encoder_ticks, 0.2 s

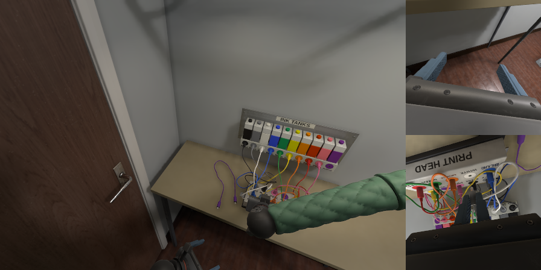R joints 71 46 -122 129 1 -96 -55, 583 -225 964, 76 -29 -58, 36 93 0, 12. L joints -23 22 -29 119 -140 34 -39, 418 -6 813, 48 -72 -50, -83 -56 0, 100. Torso joints 905. Base. Camera 143 2 1673, 76 3 -65, 4 -100 0
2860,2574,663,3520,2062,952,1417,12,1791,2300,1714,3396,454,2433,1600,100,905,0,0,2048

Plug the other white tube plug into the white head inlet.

2854,2576,662,3502,2058,969,1419,0,1790,2300,1714,3397,454,2433,1600,100,905,0,0,2048
